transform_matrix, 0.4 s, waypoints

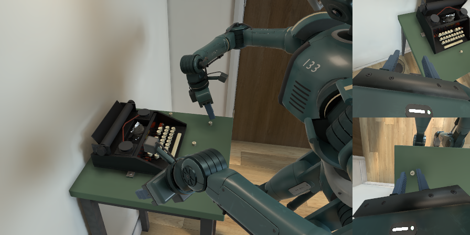R 361 -163 852, -33 -10 -94, -28 96 0, 27. L 444 282 944, 60 -36 -71, -53 -85 -1, 60. Base. Camera 282 700 1444, 19 -79 -58, -98 -22 -3
right matrix: -0.903 -0.279 -0.325 0.361 -0.262 0.960 -0.095 -0.163 0.339 -0.001 -0.941 0.852; gripper: 0.027
left matrix: 0.604 -0.525 0.600 0.444 -0.380 -0.851 -0.362 0.282 0.701 -0.009 -0.714 0.944; gripper: 0.060
base: 0.000 0.000 0.000

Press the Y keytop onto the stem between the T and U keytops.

right matrix: -0.898 -0.293 -0.327 0.360 -0.274 0.956 -0.104 -0.163 0.343 -0.004 -0.939 0.843
left matrix: 0.604 -0.525 0.599 0.444 -0.380 -0.851 -0.362 0.282 0.700 -0.009 -0.714 0.944
